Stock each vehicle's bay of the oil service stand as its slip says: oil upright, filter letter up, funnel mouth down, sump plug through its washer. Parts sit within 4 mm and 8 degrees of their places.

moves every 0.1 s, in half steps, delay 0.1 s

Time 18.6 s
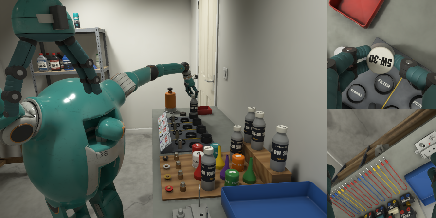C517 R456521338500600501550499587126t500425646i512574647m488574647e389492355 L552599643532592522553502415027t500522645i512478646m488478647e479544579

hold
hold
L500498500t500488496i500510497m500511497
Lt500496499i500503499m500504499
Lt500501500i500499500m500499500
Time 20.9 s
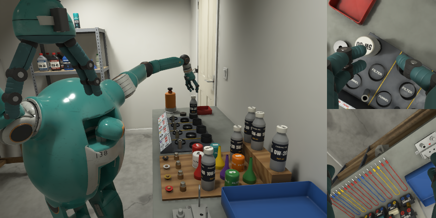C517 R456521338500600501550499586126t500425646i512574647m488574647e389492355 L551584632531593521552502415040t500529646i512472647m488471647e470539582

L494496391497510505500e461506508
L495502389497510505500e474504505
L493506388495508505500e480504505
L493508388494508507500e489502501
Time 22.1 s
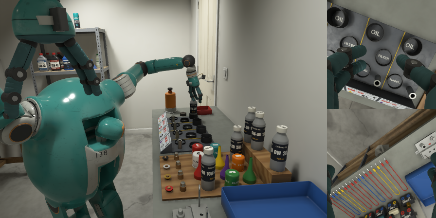C517 R456521338500600501550499587126t500425646i512574647m488574647e389491355 L547584562523597510535501406040t500529646i512472647m488471647e465538583

L495504389497508505500e548484484
L494504391497508505500e553480479
L494504391497510505500e559476473
L495504389497510505500e562474469
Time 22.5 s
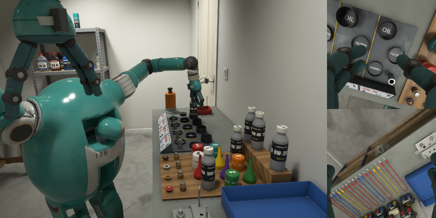C517 R456521338500600501550499586126t500425646i512574647m488574647e390492355 L545585538518598507529502404040t500529646i512472647m488471647e476534579

L493506388498508508500
L494504391498508508500
L494506391496508507500
L493504388497510505500
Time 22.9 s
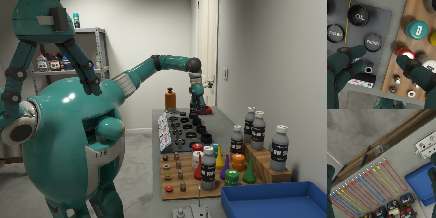C517 R456521338500600501550499586126t500425646i512574647m488574647e389491355 L544586515514599505523502403040t500529646i512472647m488471647e491528571

L493504388497510505500
L493504388498508506500
L494504391498508506500e559476419
L494504391497508505500e555474413
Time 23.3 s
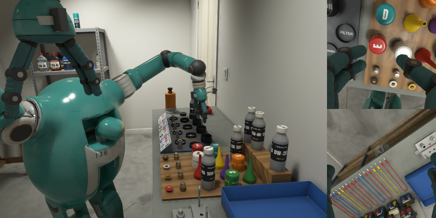C517 R456521338500600501550499586126t500425646i512574647m488574647e389491355 L542587491510599503517501401040t500529646i512472647m488471647e506523556

L492504390496508507500
L492504390498510508500
L493506388498510506500
L494506391498508506500
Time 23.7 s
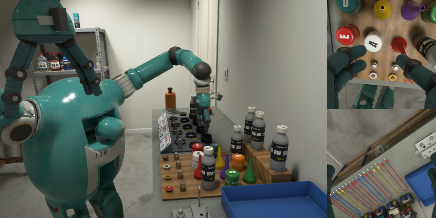C517 R456521338500600501550499586126t500425646i512574647m488574647e389491355 L541588467505600501510501401040t500529646i512472647m488471647e517518536

L494506391498508506500e528496398
L493504397498508506500e520498402
L492502413e512500418
L494502436
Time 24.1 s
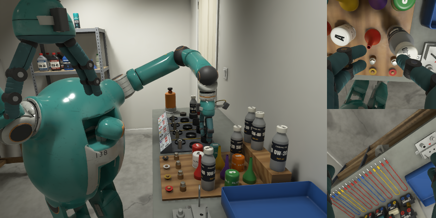C517 R456521338500600501550499587126t500425646i512574647m488574647e389491355 L539589444501600501504501400040t500529646i512472647m488471647e523518515

L499500465
hold
hold
L499498502
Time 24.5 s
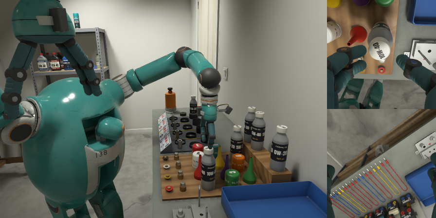C517 R456521338500600501550499586126t500425646i512574647m488574647e389491355 L539589435500600501504501400040t500529646i512472647m488471647e524518506

hold
hold
L503512503
L505524503
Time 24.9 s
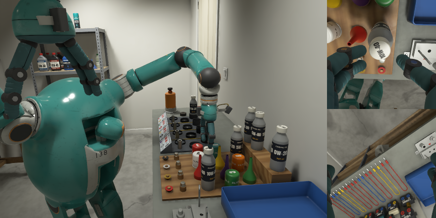C517 R456521338500600501550499586126t500425646i512574647m488574647e389491355 L539589435500600500504500400040t500529646i512472647m488471647e524518506

L503530503
L499526502
L498524499500502500500
L500520500
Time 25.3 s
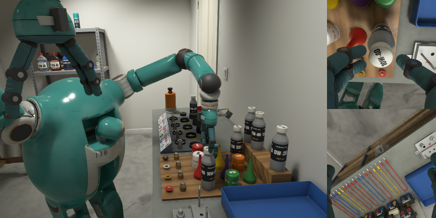C517 R456521338500600501550499586126t500425646i512574647m488574647e389491355 L539594436500600501504501400040t500529646i512472647m488471647e525521506

L500512500
hold
hold
Lt500495500i500505500m500505500
Lm500506500
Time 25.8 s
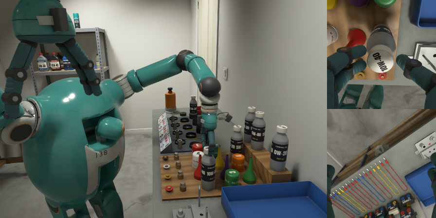C517 R456521338500600501550499586126t500425646i512574647m488574647e389491355 L539597436500600500503500400040t500529646i512472647m488471647e526522506

Lt500495500i500505500m500506500
Lt500495500i500505500m500506500
Lt500494500i500505500m500506500
Lt500497499i500502499m500503499
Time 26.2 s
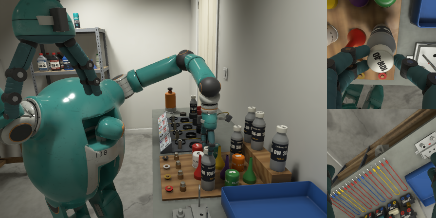C517 R456521338500600501550499586126t500425646i512574647m488574647e389491355 L539597436500600500503500400029t500523646i512477647m488477648e526522506

Lt500491496i500507497m500507497
Lt500485494i500511496m500512496
L500496500t500483493i500512496m500513495
L500472500t500484494i500512496
L501442502
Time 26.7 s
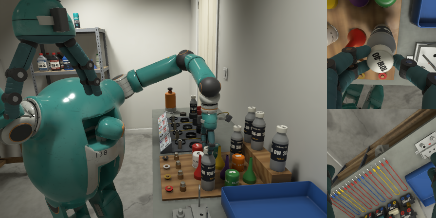C517 R456521338500600501550499586126t500425646i512574647m488574647e389491355 L539597436500600501503501400026t500522645i512478646m488478647e526522506

L502416509m500513496
L502398517
L502396532500498500500e479458532
L505404549e476460543
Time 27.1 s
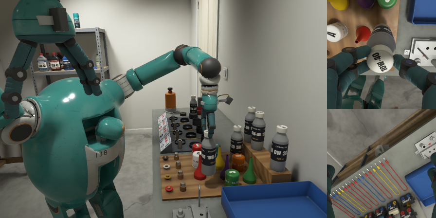C517 R456521338500600501550499586126t500425646i512574647m488574647e389491355 L539578438500600500503500400026t500522645i512478646m488478646e523516509

L506424570502496501500
L508440587500494500500
L508468602502494501500
L511488606502492501500
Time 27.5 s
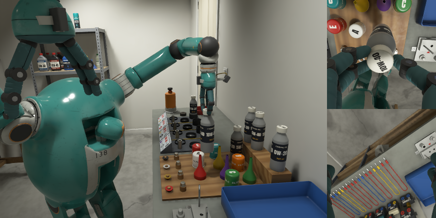C517 R456521338500600501550499586126t500425646i512574647m488574647e389491355 L541563454500600500506500400026t500522645i512478646m488478647e518510522

L510502608500492500500
L509510606500494500500
L508514608502494501500
L508514608502492501500
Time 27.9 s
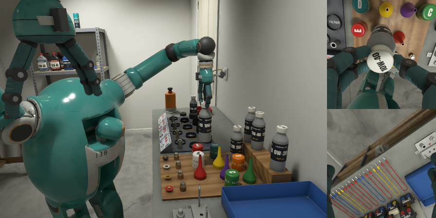C517 R456521338500600501550499586126t500425646i512574647m488574647e389491355 L543564477501600500511500401026t500522645i512478646m488478647e512514542

L508514608500492500500
L508514608500494500500
L508514608502494501500
L508512608502492501500
